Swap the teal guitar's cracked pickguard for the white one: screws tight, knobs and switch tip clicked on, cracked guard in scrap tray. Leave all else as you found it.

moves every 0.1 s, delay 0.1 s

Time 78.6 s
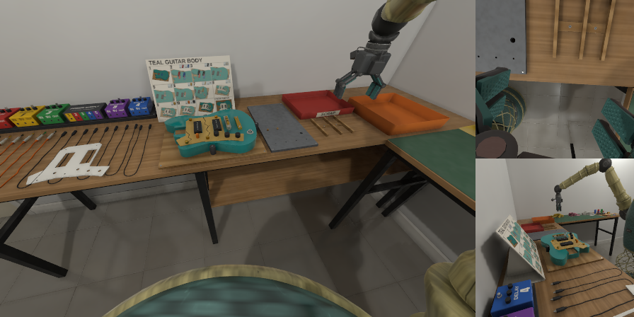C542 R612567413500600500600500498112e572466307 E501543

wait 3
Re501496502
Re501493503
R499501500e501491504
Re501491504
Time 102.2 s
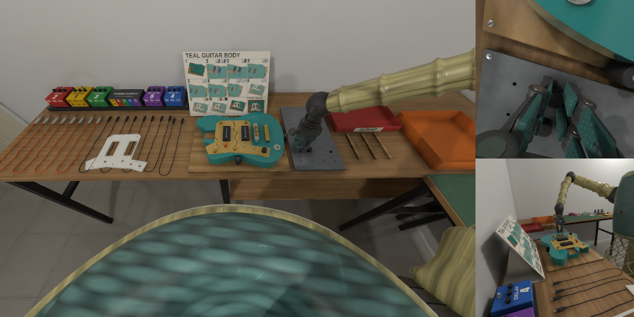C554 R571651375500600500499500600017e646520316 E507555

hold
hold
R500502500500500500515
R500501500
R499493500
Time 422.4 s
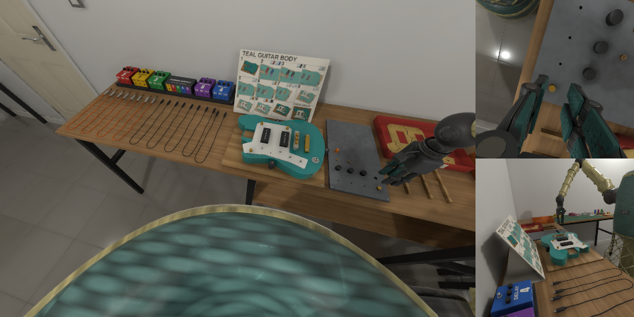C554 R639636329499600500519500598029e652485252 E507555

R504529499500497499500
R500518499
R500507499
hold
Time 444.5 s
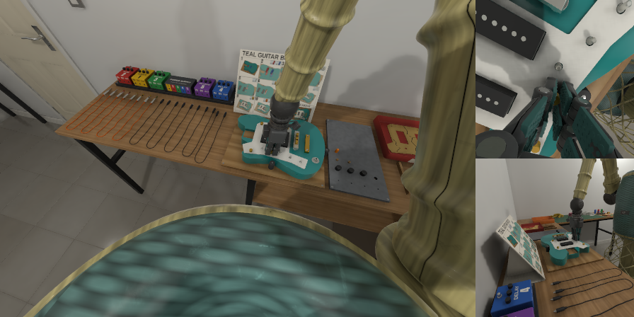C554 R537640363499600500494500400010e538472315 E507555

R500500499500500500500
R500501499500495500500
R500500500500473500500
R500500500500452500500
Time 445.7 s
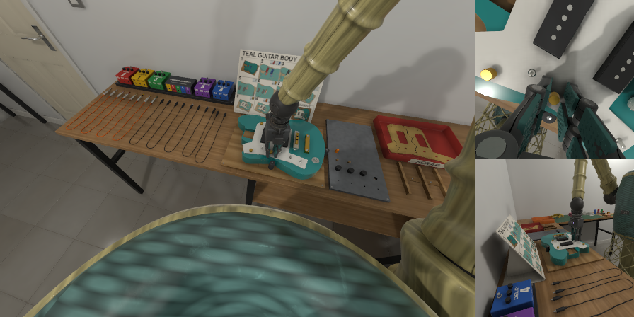C554 R537640363500600500600500509019e567474320 E507555

R500500500500443501500
R499500500500443501500
R499500500500443500500e546521506
R500500500500443500500
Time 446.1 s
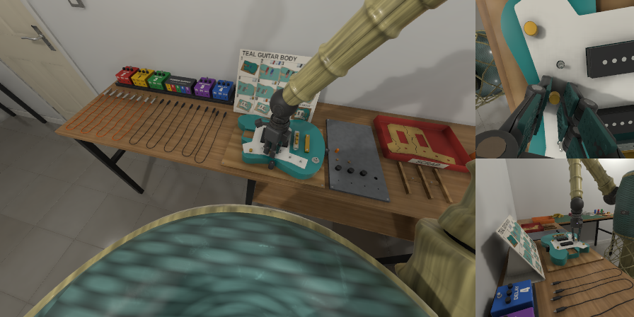C554 R537640363499600499557501582019e587481323 E507555

R500500500500443500500
R500500500500443500500e538524505
R499500499500444500500
R499501499500445501500e530524503
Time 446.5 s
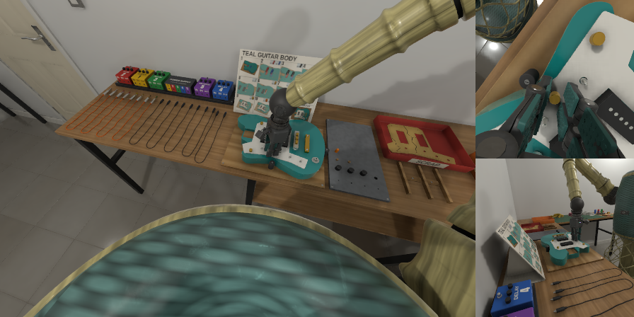C554 R537640363500600500472500596019e606491325 E507555

R500500500500446500500
R500500500500447500500e523521502
R499500499500448500500
R500500500500448500500e519519502
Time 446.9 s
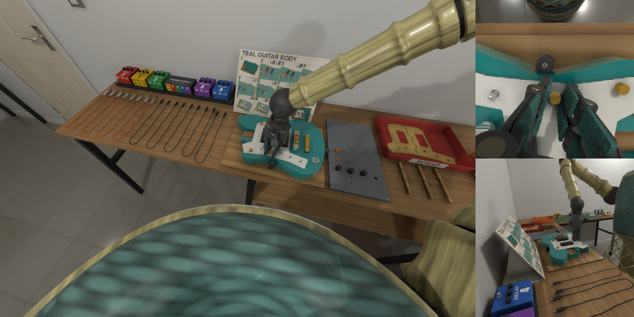C554 R537640363500600500410500544019e617500326 E507555

R500500500500448500500
R499500500500448500500e516517501
R499500499500448500500
R500500500500449500500e513515501
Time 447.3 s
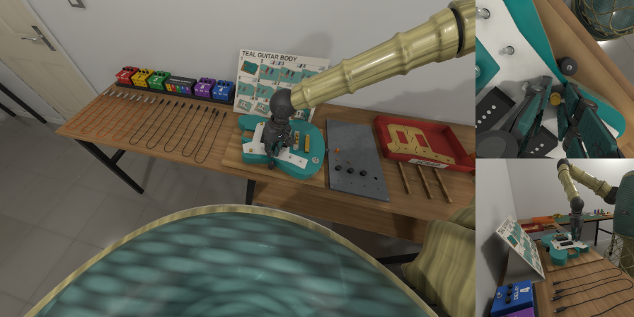C554 R537640363500600500406500466019e625508327 E507555

R499500500500455500481
R500500500499475500500
R500500500500498500500
R500500500500524500500e496496499
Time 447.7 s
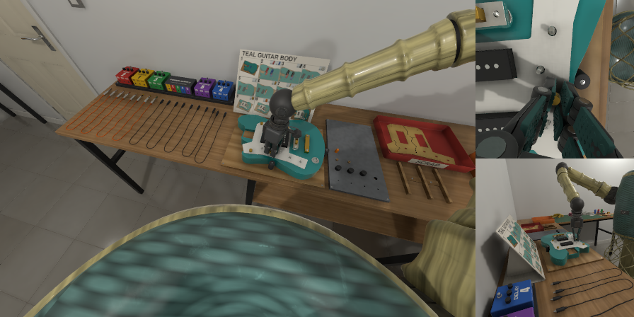C554 R537640363500600500442499418009e629513327 E507555

R500500500500542500500
R500500500500550500500e489487499
R500500500500552500500
R500500500500552500500e485484500
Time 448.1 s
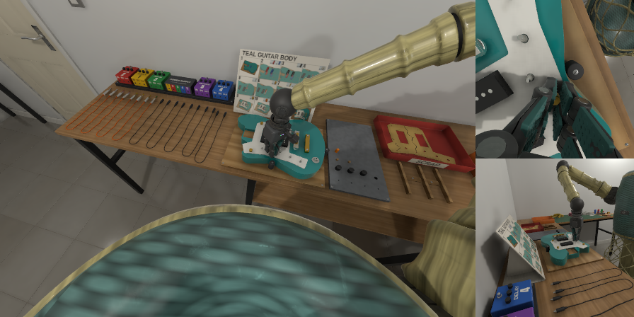C554 R537640363499600500409499459008e626509327 E507555

R500500500500553499500
R500500500500553499500e482483499
R500500500500552500500
R500500500500552500500
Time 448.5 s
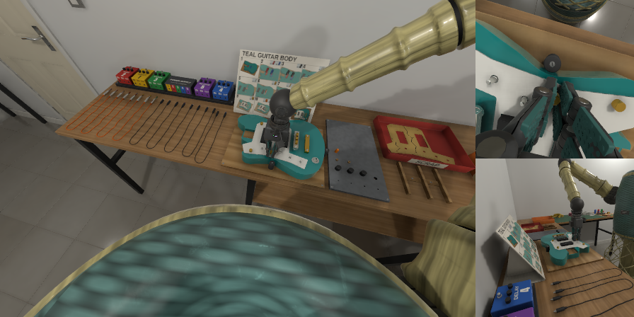C554 R537640363499600500407500538008e619502326 E507555

R500500500500554499500e475479498
R500500500500555499500
R500500500500555500500
R500500500500555499500
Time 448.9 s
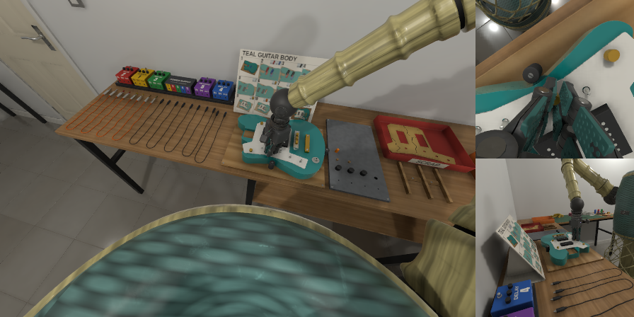C554 R537640363499600500465500594008e608493325 E507555

R500500500499556499500e463477497
R500500500500557499500
R500500500500557499500
R500500500500557499500e456481494
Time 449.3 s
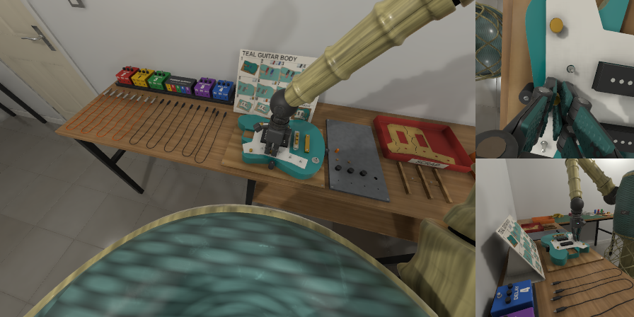C554 R537640363499600500548501588008e591483323 E507555

R500500500500557499500
R500500500499558499500
R500500500499558499500
R500500500500557499500
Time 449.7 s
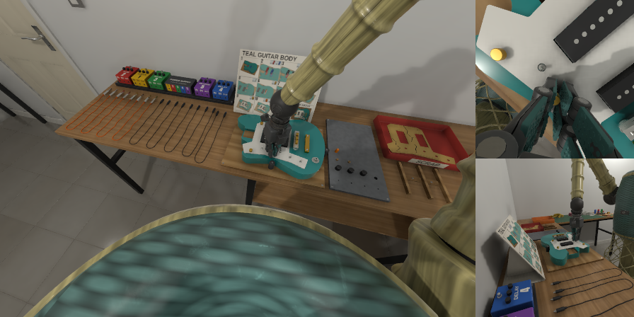C554 R537640363499600500598501518008e573475321 E507555

R500500500500557499500
R500500500499557499500e463495495
R500500500499557499500
R500500500500557499500
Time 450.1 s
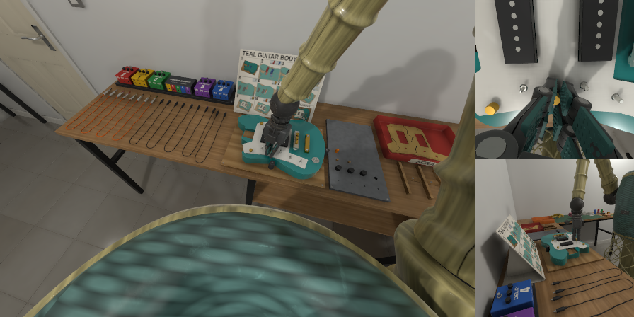C554 R537640363499600500577501436008e556472318 E507555

R500500500500557499500e466499495
R500500500499552499500
R500500500499530499500
R500500500500509499500
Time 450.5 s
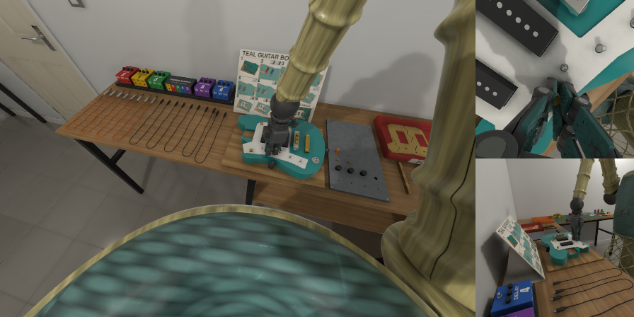C554 R537640363499600500502500400008e542471316 E507555

hold
hold
R500500500500500500511
hold
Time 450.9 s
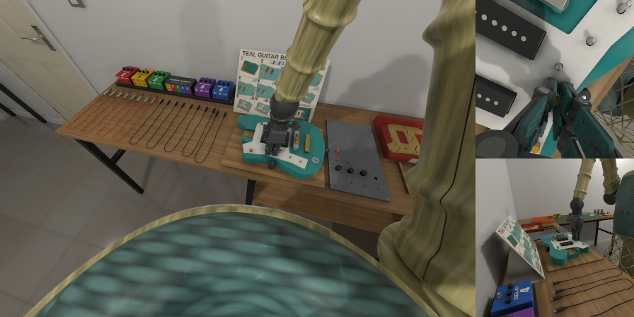C554 R537640363499600500494500400008e540472316 E507555

hold
R500500500
R500500500500494500500
R500500500500473500500
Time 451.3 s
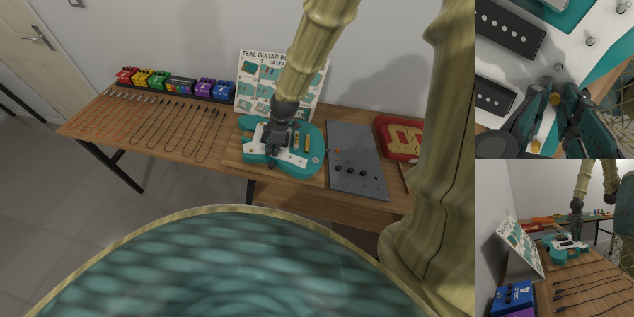C554 R537640363499600500493500400019e540471316 E507555

R500500499500452500500
R500500500500443500500
R500500500500442500500e535502506
R500500500500442500500
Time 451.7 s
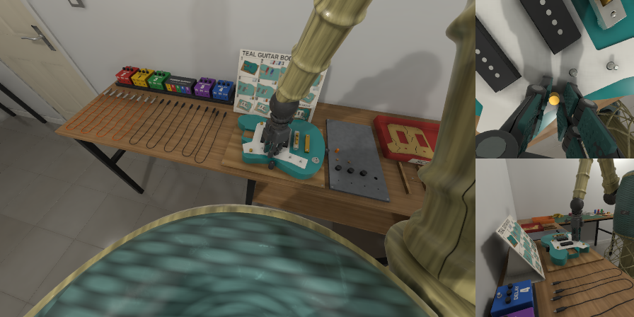C554 R537640363500600500553500415019e549471317 E507555

R500500500500442500500
R500500500500443500500
R500500499500443500500e542509506
R499500500500442501500
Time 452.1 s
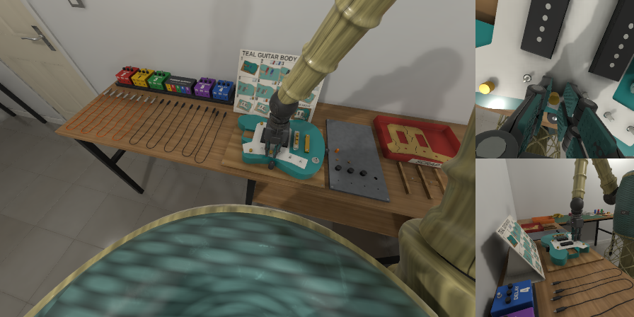C554 R537640363500600500599500488019e565473320 E507555

R500500500500442501500
R500500500500443500500
R499500500500443500500
R499501500500442500500e547524506
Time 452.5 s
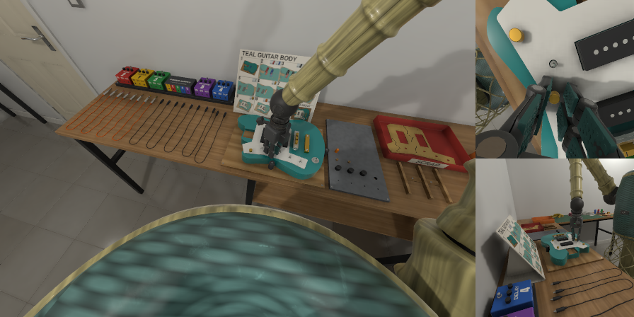C554 R537640363499600500572501569019e585479322 E507555

R501501500500443500500
R501500500500444500500
R499500499500445500500e535524505
R498500499500446500500
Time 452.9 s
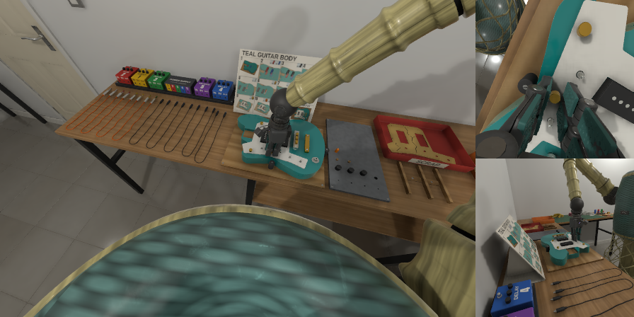C554 R537640363500600500493500600019e603489324 E507555

R499500500500447500500e527522503
R500500500500447500500
R500500500500448500500e522520502
R499500500500448500500
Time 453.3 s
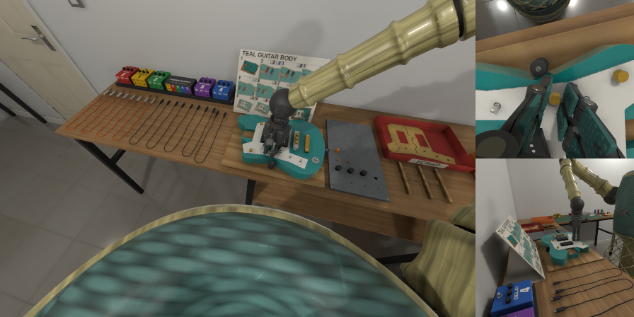C554 R537640363500600500422500562019e616499326 E507555

R499500500500448500500e518519502
R499500500499458500481
R500501500499480500500
R500500500500506500500
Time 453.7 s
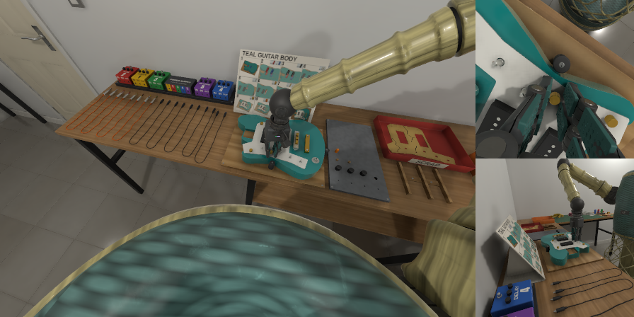C554 R537640363500600500400500493019e623507327 E507555

R500500500501532500500
R500500500500548500500e486484498
R500500500500553500500
R500500500500553500500e481481498
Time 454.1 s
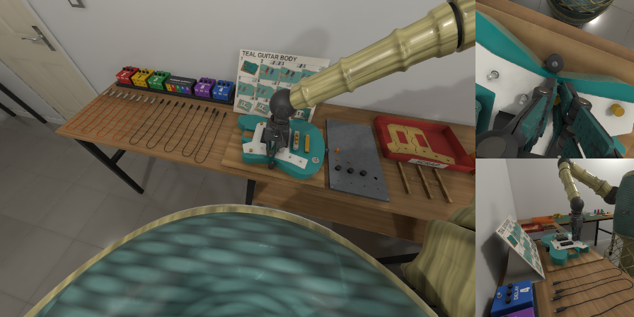C554 R537640363499600500405500531008e620503327 E507555

R500499500500552499500e479481498
R500499500500553499500
R500499500500554499500e472478497
R500499500500554499500
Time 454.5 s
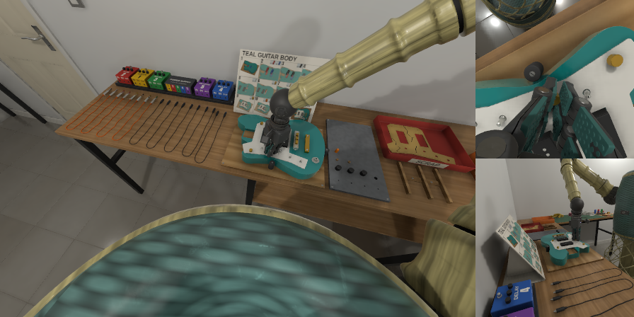C554 R537640363499600500457500590008e610495325 E507555

R500499500500556499500
R500499500500558499500
R500499500500558499500e458477495
R500499500500558499500
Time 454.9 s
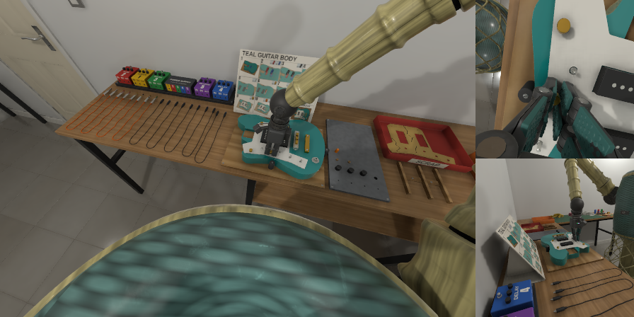C554 R537640363499600500540501591008e595484324 E507555

R500499500500558499500
R500499500500558499500
R500499500500558499500
R500499500500559500500
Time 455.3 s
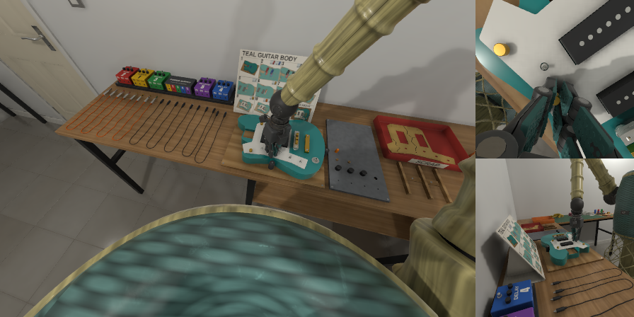C554 R537640363499600500596501527008e575476321 E507555

R500499500500559500500e462492494
R500499500500559499500
R500499500499559499500
R500499500499560500500
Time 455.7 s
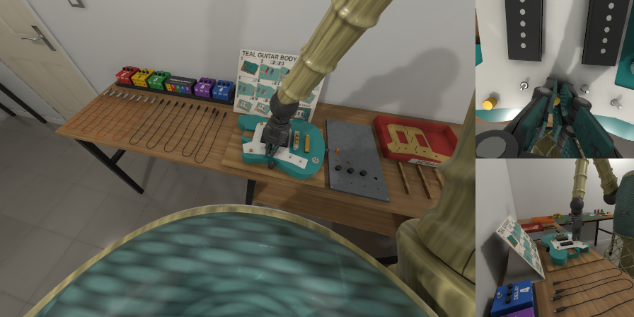C554 R537640363499600500582501443008e558472319 E507555

R500500500500559499500e467498494
R500500500500557499500
R500500500500539499500
R500500500500515500500
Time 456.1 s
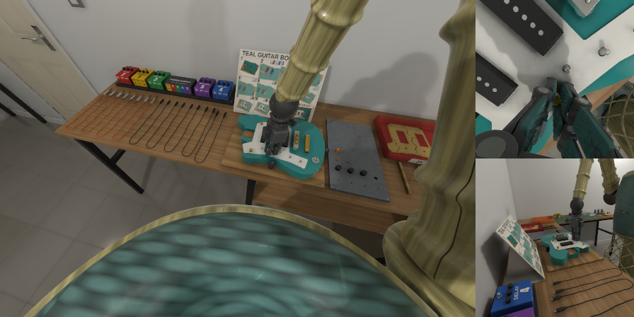C554 R537640363499600500507500400008e544471316 E507555

R500500500500503500500
hold
R500500500500500500510
hold
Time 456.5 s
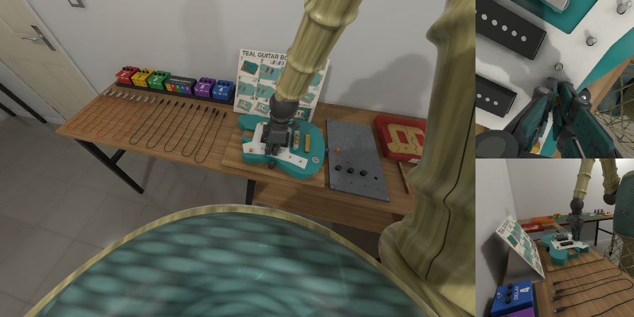C554 R537640363500600500494500400007e541472316 E507555

hold
hold
R500500500
R500495499
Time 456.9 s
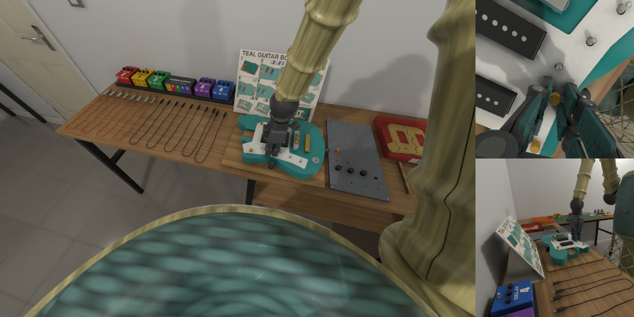C554 R537640363500600500494500400017e542471316 E507555

R501488500
R510478501500489500500
R522470503500475500503
R536475505500462500500
